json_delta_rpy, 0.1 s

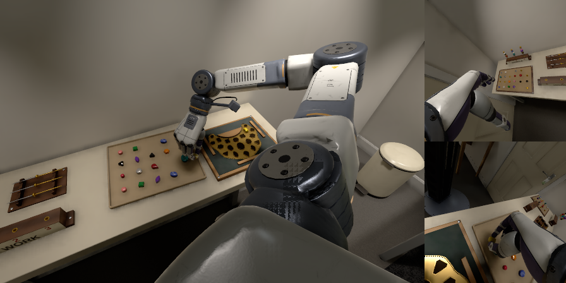R 362 -409 62, 0 0 -100, 1 100 0, 3, tips 15 33 124, 16 58 125, 7 44 71, -10 40 64, -22 39 58. L 568 262 378, 0 0 -100, -100 0 0, 96, tips 15 12 123, 21 -106 124, 4 -106 125, -13 -107 122, -28 -104 102. Head -59 46. Camera 91 -69 566, 36 -60 -72, -86 -51 0

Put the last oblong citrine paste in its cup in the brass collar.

{"right": {"position": {"x": -2.6, "y": -17.6, "z": 0.2}, "rotation": {"roll": 0.0, "pitch": 0.1, "yaw": -5.5}, "grip": 0.00}}
